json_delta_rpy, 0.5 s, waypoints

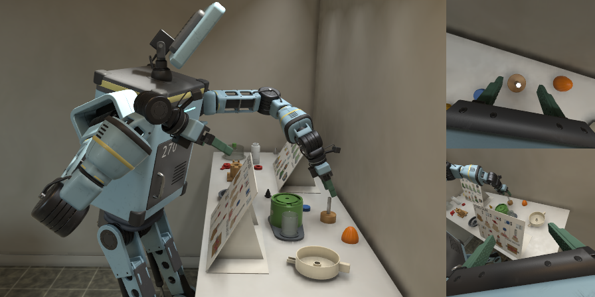R 346 -253 424, 43 71 -56, 86 -52 0, 110. L 568 339 128, 38 17 -91, 44 -90 1, 71. Base. Camera 787 -1248 714, -37 89 -26, 92 39 1

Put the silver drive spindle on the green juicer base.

{"right": {"position": {"x": 0.1, "y": 0.0, "z": -0.1}}, "left": {"position": {"x": 0.7, "y": 2.0, "z": -5.6}, "rotation": {"roll": 0.0, "pitch": 0.0, "yaw": -7.1}, "grip": 0.31}, "base": {"forward": -0.1, "left": 0.1, "turn_left": 0.0}}
